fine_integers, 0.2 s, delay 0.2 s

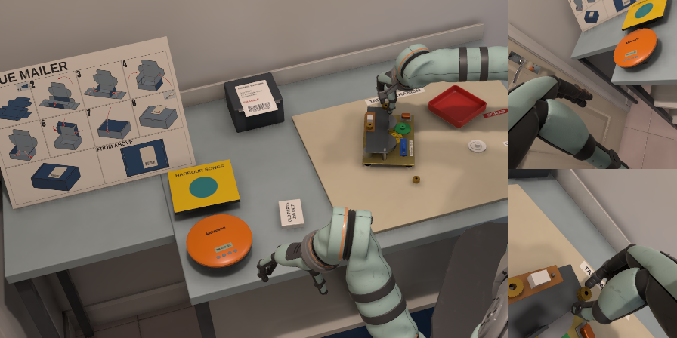R 409 -512 68, 1 1 -100, 67 -74 0, 12, tips 13 22 105, 13 57 105, 5 37 59. L 391 102 194, 0 0 -100, -100 0 0, 81, tips 13 10 103, 18 -89 104, 3 -89 105. Base. Camera 83 775 1222, 33 -62 -71, -92 -39 -8
40868,-51207,6836,-29278,-11276,-146,1187,1263,2229,10495,1311,5661,10546,538,3691,5941,39075,10242,19379,-22206,22212,39,8060,1277,1031,10332,1780,-8901,10427,344,-8949,10526,0,0,0

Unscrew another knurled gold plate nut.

41015,-51347,6785,-31407,-1818,-44,1185,1257,2243,10495,1307,5644,10544,538,3691,6136,39184,10251,19340,-22210,22220,16,8060,1277,1031,10332,1780,-8901,10427,344,-8949,10526,1,-3,-2
